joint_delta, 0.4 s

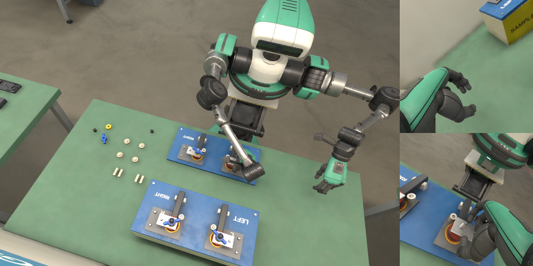R joints 111 -1 -117 53 -41 109 53, 471 -19 57, -4 -19 -98, -100 2 4, 19, tips 17 23 107, 17 69 109, 7 45 63, -10 43 56, -22 42 51. L joints 141 80 -120 121 76 -67 44, 501 302 152, 1 -1 -100, -100 0 -1, 32, tips 15 -23 124, 24 -70 126, 6 -70 126, -10 -40 66, -21 -39 60. Torso joints 205. Base. Camera 947 -126 990, -52 -8 -85, -27 96 8

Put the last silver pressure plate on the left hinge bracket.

R494500498501497494499486t501509496i502488494m500500500r500500500l500500500 L500500500500500500500499t500501500i500501500m500501500r500500500l500500500 B500500500
